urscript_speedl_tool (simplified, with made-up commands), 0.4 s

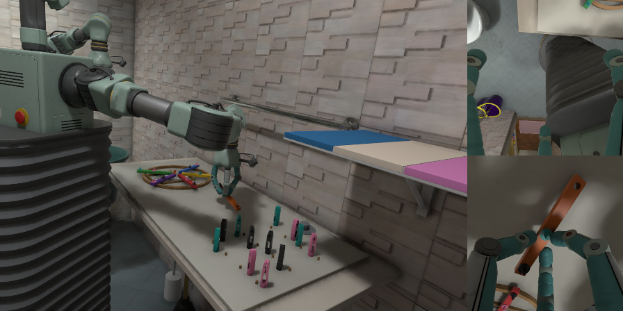R 7 369 967, 1 100 0, -82 0 -58, 17, tips 0 -20 147, 15 8 146, -11 7 147. L -509 113 1234, 0 100 0, 93 0 -36, 142, tips 0 82 147, 71 -41 147, -71 -41 147. Base. Camera 1279, 3 25 97, 99 -10 0

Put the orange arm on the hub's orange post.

right: speedl(in_tool([-0.238, 0.013, -0.014, 0.00, 0.00, 0.00]), a=5)
right: rq_move(251)
right: set_thumb([0.000, 0.000, 0.000])
right: set_index([0.000, 0.000, 0.000])
right: set_middle([0.000, 0.000, 0.000])
left: speedl(in_tool([0.000, 0.000, 0.000, 0.00, 0.00, 0.00]), a=5)
left: rq_move(0)
left: set_thumb([0.000, 0.000, 0.000])
left: set_index([0.000, 0.000, 0.000])
left: set_middle([0.000, 0.000, 0.000])
set_base([0.000, 0.000, 0.000])
